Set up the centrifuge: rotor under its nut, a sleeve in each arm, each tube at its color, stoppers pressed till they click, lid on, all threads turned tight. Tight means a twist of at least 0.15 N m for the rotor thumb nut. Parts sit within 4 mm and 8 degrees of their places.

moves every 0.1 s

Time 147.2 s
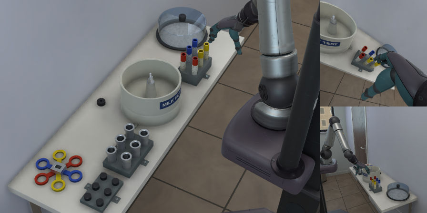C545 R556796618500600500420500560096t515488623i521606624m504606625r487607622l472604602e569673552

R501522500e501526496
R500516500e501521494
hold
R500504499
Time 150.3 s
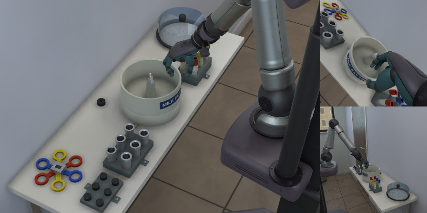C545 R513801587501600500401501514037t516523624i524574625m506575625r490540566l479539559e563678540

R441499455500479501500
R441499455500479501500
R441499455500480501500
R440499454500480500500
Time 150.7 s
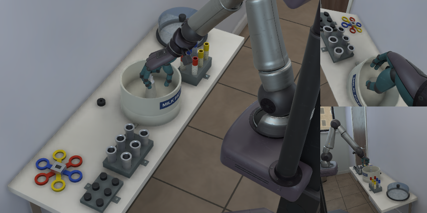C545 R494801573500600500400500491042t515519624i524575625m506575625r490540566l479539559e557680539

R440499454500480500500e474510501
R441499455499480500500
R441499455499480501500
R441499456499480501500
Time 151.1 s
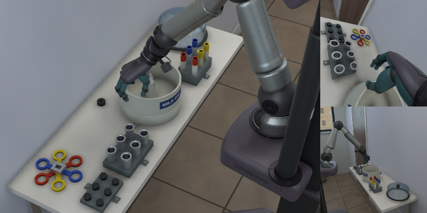C545 R475801559501600500405501470042t515519624i524575625m506575625r490540566l479539559e548683539

R441499455500480501500
R441499455500479501500
R441499455500479501500
R441499455500480501500
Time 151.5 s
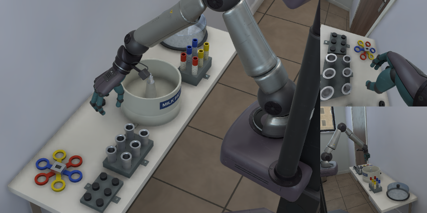C545 R456801545500600500414500449042t515519624i524575625m506575625r490540566l479539559e537688537

R441499456500480500500e460528492
R441501456500480500500
R442504456500480500500
R444513457500480501500
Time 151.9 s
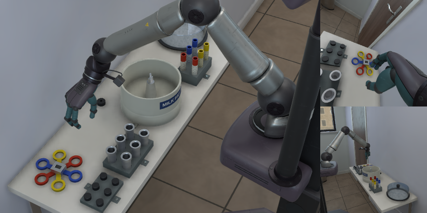C545 R437801531501600500427501432042t515519624i524575625m506575625r490540566l479539559e524698534

R446522459500480501500
R453536464500480501500
R461547470500480501500
R472553478500481501500e463566502
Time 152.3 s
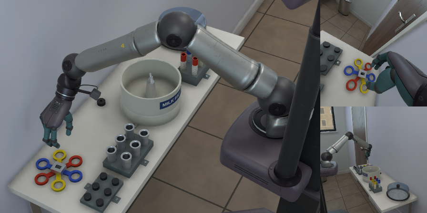C545 R421810519501600500444501417042t515519624i524575625m506575625r490540566l479539559e509715531

R482553486499483501500
R491544493499487501500
R497533498499491501500
R500519499500495501500
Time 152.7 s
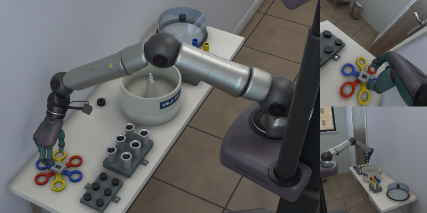C545 R416826516500600500458500409042t515519624i524575625m506575625r490540566l479539559e501732532

R501509500
hold
hold
R501499500500500500500
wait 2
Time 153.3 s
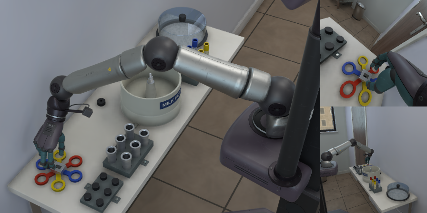C545 R416828516500600500459500409042t515519624i524575625m506575625r490540566l479539559e500734532

R502505500
R502511500
R502519500
R501523499
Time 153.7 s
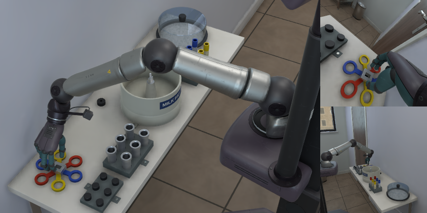C545 R416832515500600500460500409042t515519624i524575625m506575625r490540566l479539559e500736532

R501521499
R501516499t500504500i500495500m500496500
R502511500
R502507500t500504500i500495500m500496500
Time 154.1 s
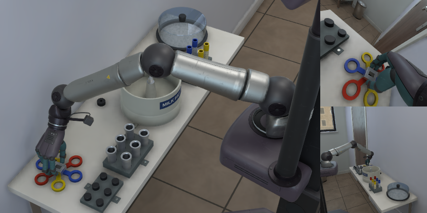C545 R416837515500600500459500409035t515522624i524571625m506572625r490540566l479539559e499740532

Rt499500500i500495500m500496500
Rt500498500i500499500m500496500
Ri500501500m500496500
Rt500501500i500499500m500501500
R501500501t501510499i500495499m500497499r500500499l500500499
Rt501518496i499491498m500493497r500500497l500500498
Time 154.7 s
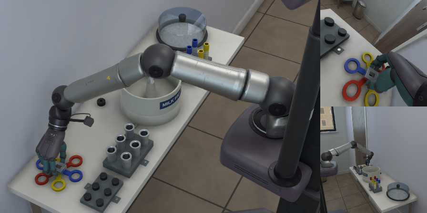C545 R416838515500600500460500409033t515521624i524568625m506569625r490540566l479539559e498740532

Rt502522494i499489497m500490496l501500497
R501498500t501521495m500491497r500500497
R502492500500501500500i498488497m500490497r500500497l501501497
R502482501500503500500r500500497
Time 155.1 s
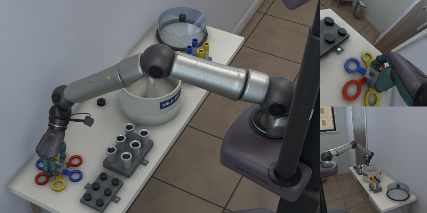C545 R416838515500600500459500409030t515523624i524568625m506568625r490540562l479539556e499740532

R503464502500509500500r500500497l500500498e511466500
R506448505500516500500i499489497r500500497l500500498
R512438511500521500500
R519437518500524500500
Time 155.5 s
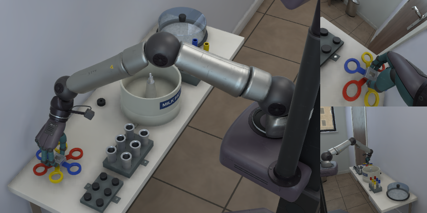C545 R417826517500600500448500415030t515523624i524567625m507568625r491540558l479540553e503727532

R526442526500525500500t502521494r500501499l500501499
R532450533500525500500e539440503
R538459538500525500500e540447506
R542468543500525500500r499501499l500501499
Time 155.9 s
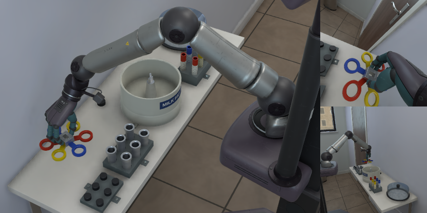C545 R425810526500600500427500432030t515523624i524567625m507568625r491541558l479541552e514708532

R545476545500525500500
R546482547500525500500
R547486548500525500500r500501499
R547488548500525500500e535473507
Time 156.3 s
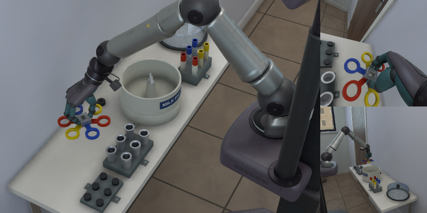C545 R439803540500600500411499454030t515523624i524567625m507568625r490541557l478542551e527695534

R548489549500525499500e534476506
R548489548500525499500
R548489548501525499500
R548489548501525500500
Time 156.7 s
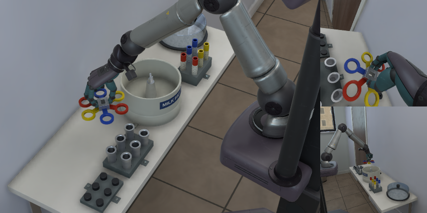C545 R453800555500600500402500480030t515523624i524567625m507568625r490542556l478542551e537688536

R548489548501525500500
R548489549500525500500
R547489549500525500500t503521494r500501499
R548490549500525500500e523489500
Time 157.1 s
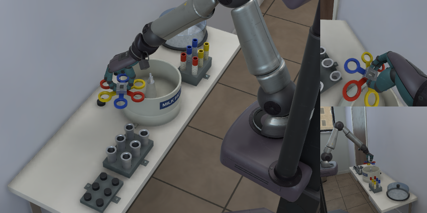C545 R468797570500600500400500507030t515523624i524567625m507568625r490542556l478542551e546683535

R548491548500525500500e521491501
R547493548500524500500
R544497544500523499500
R538501539500520499500
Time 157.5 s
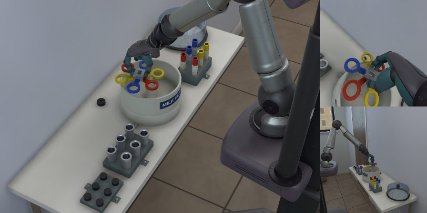C545 R482796585500600500406500533030t516523624i524567625m507568625r490543556l478542551e552680536

R529505528500516499500
R519507518500511500500
R511506509
hold
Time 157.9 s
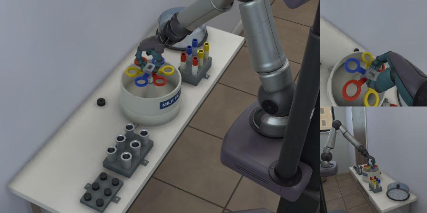C545 R489798593500600500411500546030t516523624i524567625m507568625r490543556l478542551e553680537

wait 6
R502498500
hold
hold
R501499500501501500500
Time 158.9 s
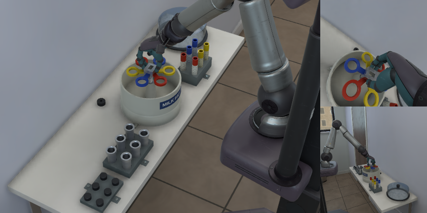C545 R490798593500600500412500547030t516523624i524567625m507568625r490543556l478542551e553681538

R500500500
R500501500
R501502500
R501504500
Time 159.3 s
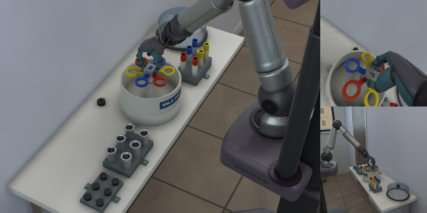C545 R489799593500600501412500548030t516523624i524567625m507568625r490543556l478542551e553681538

R502506500
R501511500
R501514500
R501515500
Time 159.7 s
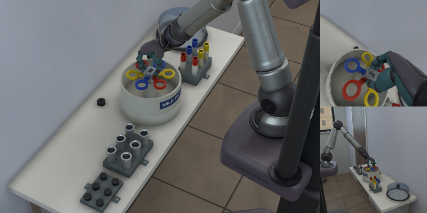C545 R489803593500600501412500548030t516523624i524567625m507568625r490543556l478542551e552682541

R502513500e501506517
R502509499
hold
hold
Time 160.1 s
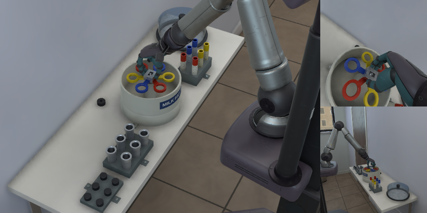C545 R489806593500600501412500548030t516523624i524567625m507568625r490543556l478542551e552683545

hold
hold
hold
R501502500
R501506500
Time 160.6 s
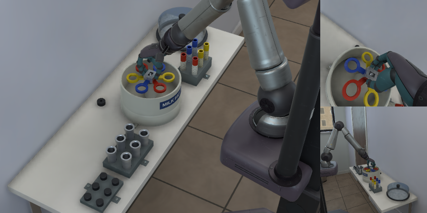C545 R489806593500600501412500548030t516523624i524567625m507568625r490543556l478542551e552683545

R501509500
R501509500
R501506500
hold
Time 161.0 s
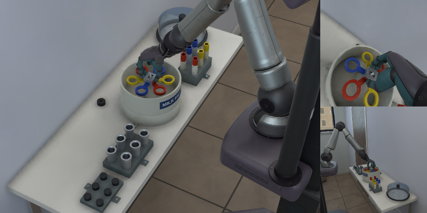C545 R489809593500600500412500548030t516523624i524567625m507568625r490543556l478542551e550685547

hold
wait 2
Rt501516496i499492498m499492497
R502497499t500505499i500497499m500497499
R502490499t500499500i500501500m500501500
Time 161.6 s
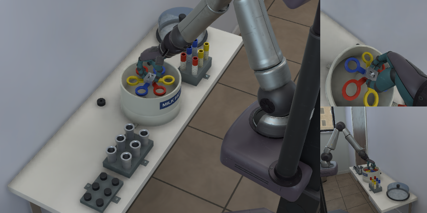C545 R489809593500600501412500548031t516522624i524568625m506568625r490543556l478542551e550685547

R501481499500499501500t500497500i500503500m500503500
R498469500501494501500t500497500i500504500m500504500
R493464500501487501500i500504500m500504500r500500501
R482469500501480500500t499500500m500503500r500499502l501498503
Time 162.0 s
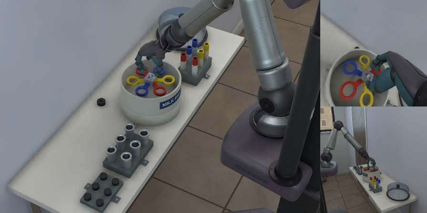C545 R488801593499600501410498543038t516519624i524572625m507572625r490543556l478542551e554682544

R472479499501477500500r500498506l500498505
R463491500501475500500i499501500r500499504l500499504
R459499501501474500500r500499506l500500502
R457504501501474500500r500499505l500500502
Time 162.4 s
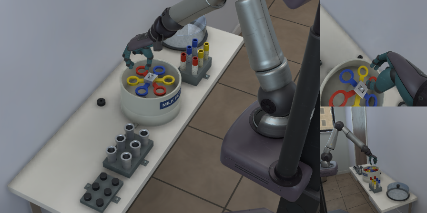C545 R478797593499600502402498519039t515520624i524574625m507574625r490541562l478540556e550684544

R456506501501474501500
R455507500501474501500l500500502
R455507500501474501500r500500501
R455507500501474501500l501500502
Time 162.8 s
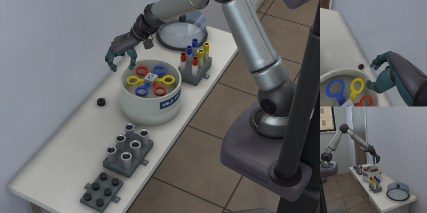C545 R464799594498600503400498490039t515520624i523574625m507574625r490540566l478540558e541691551

R456508500501474501500
R459513501501474501500
R464520501501474501500
R472530501501474501500
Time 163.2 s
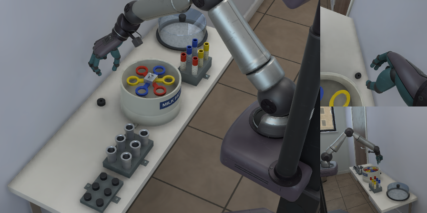C545 R450803594497600503407498463039t515520624i523574625m507574625r490540566l479540559e531702557

R481537500501475501500
R489542500502475501500
R494542500501476502500
R498535500501480501500e488537520
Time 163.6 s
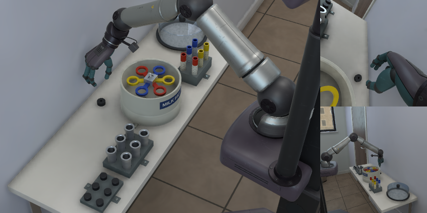C545 R445815594495600503421498439039t515520624i523574625m507574625r490540566l479540559e523716564

R500526500501485501500
R501515500
hold
R501502500500498500500
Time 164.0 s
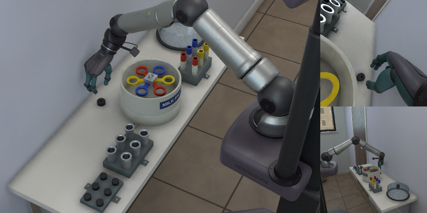C545 R444822594494600504429498429039t515520624i523574625m507574625r490540566l479540559e522722568

R501500500
hold
hold
R501505500
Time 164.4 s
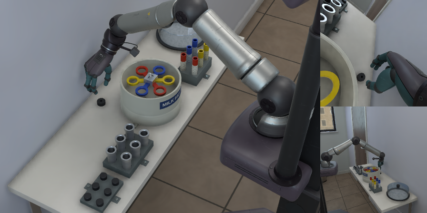C545 R444822594494600503430498428039t515520624i523574625m507574625r490540566l479540559e521723568

R501513500
R501525500
R501534500
R501537499
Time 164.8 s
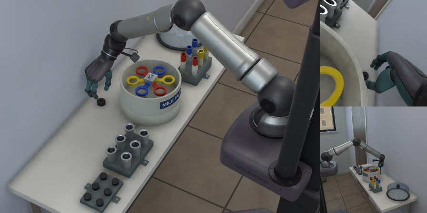C545 R444830594494600503430498428039t515520624i523574625m507574625r490540566l479540559e520727569

R501534500
R501525500
R501518500t500505500i500495500m500495500
R501511500
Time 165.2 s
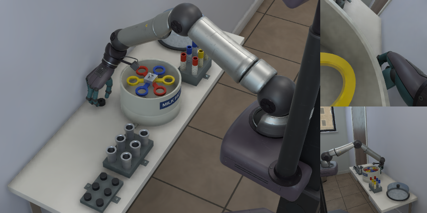C545 R444838594494600503430498428034t515522624i523571625m507571625r490540566l479540559e518733571

R501507500i500495500m500495500
R501504500t500504500i500495500m500495500
Ri500495500m500495500
Rt500501500i500495500m500495500
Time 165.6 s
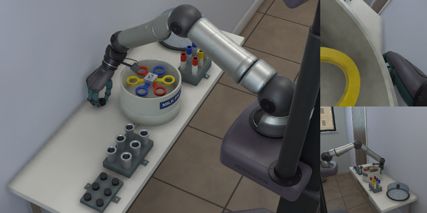C545 R444840594494600503430498428026t515525624i524566626m507566626r490540566l479540559e518734571

Rt500504499i500498499m500498499
Rt501513497i499496498m499496498r500501498l500500498
Rt502521494i499493498m499493497r500500497
R501498500t502521494i499491498m499491497l500500497
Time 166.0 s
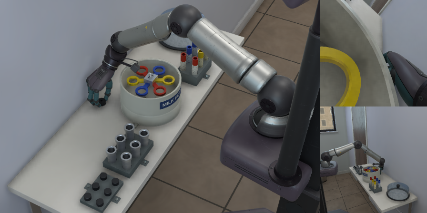C545 R444840594494600503430498428023t515527624i524566625m506565625r490540564l479540557e518734571

R501491499i499489497m500490496r500500497
R501480499r500500497l501501498e505488499
R501461499500502501500r500500497l501501498
R502443500500504501500t501520494r500500497l500501498
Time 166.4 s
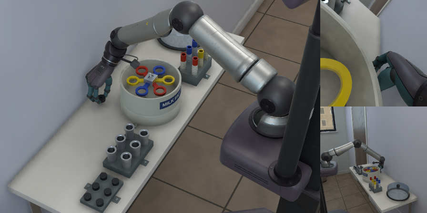C545 R444833594494600503430498429023t515527624i524565625m506565625r491540560l479541554e519731570

R504431500500507500500
R506426499500508500500r500501497l500500498
R512427499500508500500e522450481
R519432499500508500500t502520494l500501498e526451483
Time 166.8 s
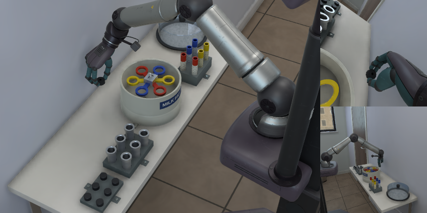C545 R446811594494600504424498435023t515527624i524565625m506565625r491541557l479541552e524715565

R532447499500508500500r499501499
R544464499499508500500
R558478498499508500500
R568485498499508500500r500501499
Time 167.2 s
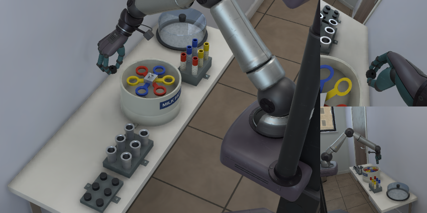C545 R459799594494600504419498442023t515527624i524565625m506565625r490542557l478542551e534701560

R574487498500508500500
R575489497500508499500
R568494498500508499500
R559500498500507499500
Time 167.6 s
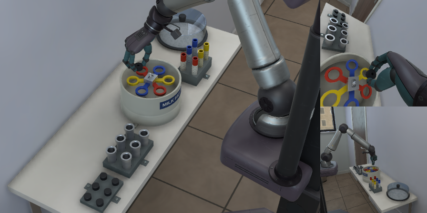C545 R482796593495600505414498449023t515527624i524565625m506565625r490542556l478542551e547690555

R541507498500505500500e520490498
R525511499500503500500e511497503
R512509499
hold
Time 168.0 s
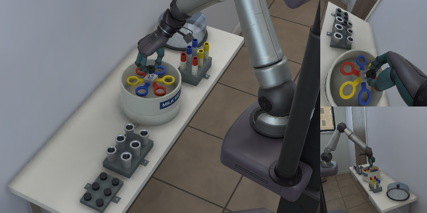C545 R490799593495600505412498453023t515527624i524565625m506565625r490542556l478542551e552687555

hold
R501500499
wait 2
R500502499
R500504499500500501500
R500504499
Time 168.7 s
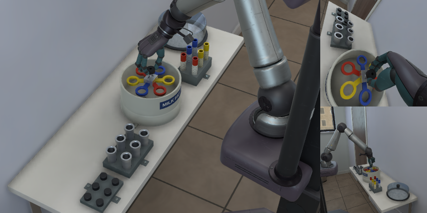C545 R490800593495600505412498453023t515527624i524565625m506565625r490542556l478542551e552688555

R500504499
R501505500500500501500
R501507500
R501508500
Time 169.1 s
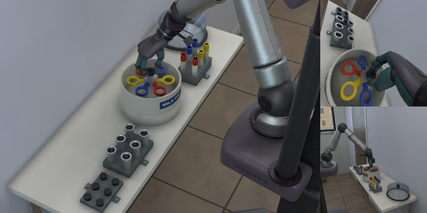C545 R490802593494600505412497453023t515527624i524565625m506565625r490542556l478542551e552688557

R501508500
R501507500
R501506500
R501504499
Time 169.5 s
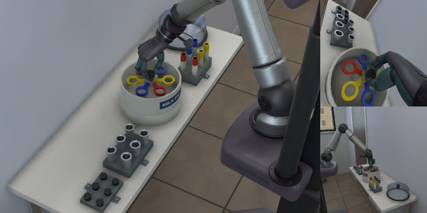C545 R490804593494600505412497453023t515527624i524565625m506565625r490542556l478542551e551689558

Rt503520494i498489497r500501500
hold
hold
R501502500500508500500
R501502500500516500500
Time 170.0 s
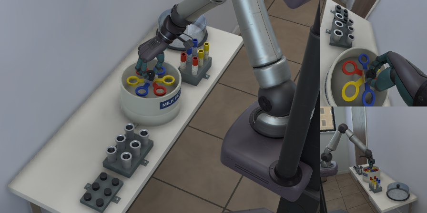C545 R490804593494600505411497456023t515527624i524565625m506565625r490543556l478542551e551689558

R501502499500522500500
R501502499500525500500
R501502499500526500500
R500502499500525500500t502516496i498492498m500493498
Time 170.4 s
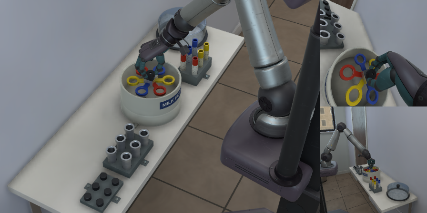C545 R490805593495600507402497480023t515527624i524565625m506565625r490543556l478542551e553687554

R495502494500518500500t501505499i499497499m500498499
R488502490t500499500i500501500m500501500
R482502487500503500500t500497500i501503500m500503500
R478502486499499500500t502502499i501502500m500502500
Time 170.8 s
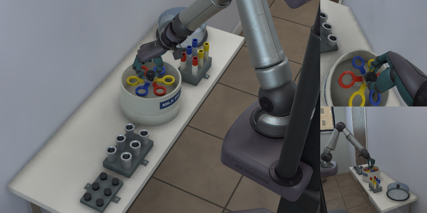C545 R487805591497600507400497492035t512516625i524566625m506566625r490543556l478542551e553685551

R476501491499497500500t503504499i500503500m500503500
R475501495t503504499i500509500m500508500r500499502l500499501
R476501503500497500500t500505500i500511501m500511501r500497503l500498503
R480501509500497500500i500510501m500510501r500498506l501497504
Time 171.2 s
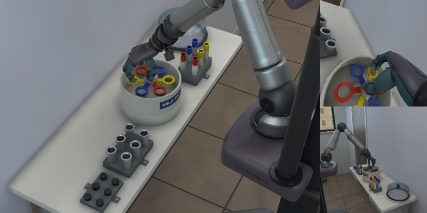C545 R480805588497600506401498489051t523510624i524576626m506576625r490541559l478540553e549687551

R488501515t492507500i500506500m500506500r500499505l501499505e494508511
R497501517500497501500t489504500m500503500r500499504e498507512
R507500517500497501500t487500500r500499503l500500503
R515500515500497501500t487495500r500500502
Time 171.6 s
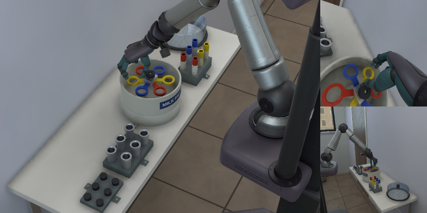C545 R477805592497600506401498487040t516525624i524580625m506580625r490540564l479539558e547689553

R521501509500497500500t489489500r500500502l500500502
R523501503500497500500t494485500
R521501495499497500500t500483500r500500501
R516500490499497500500t504486500
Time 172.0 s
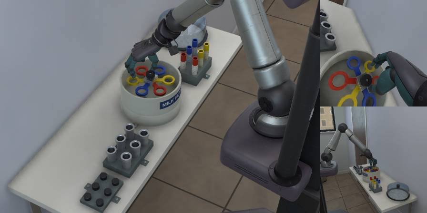C545 R484805594497600506401498484054t506511623i524580625m506580625r490540566l478539560e549688554

R508500486t507491501
R502499484500498500500t506499501
R494500485500498500500t505505501
R489500487500497500500t503507501
